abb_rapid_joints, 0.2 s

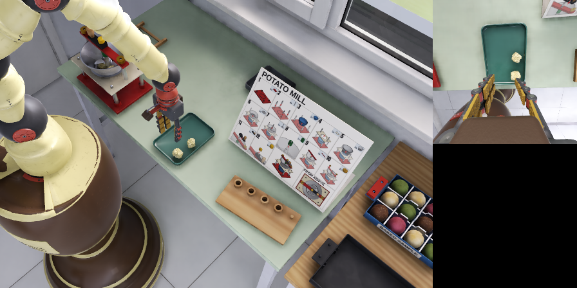R joints 50 1 42 113 2 27 -27, 284 -294 108, -1 4 -100, -42 -91 -3, 50. Torso joints 181. Base. Camera -389 -692 1254, 50 18 -85, 33 -94 0
MoveAbsJ [49.8,0.5,41.8,112.7,1.8,27.0,-26.5], vmax, fine, tool0;
g_MoveTo 50.4;
Set_torso [181.2];
Set_base [0.0,0.0,0.0];

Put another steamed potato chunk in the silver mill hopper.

MoveAbsJ [53.6,2.5,43.6,111.6,0.4,22.7,-29.1], vmax, fine, tool0;
Set_base [0.1,0.2,0.0];
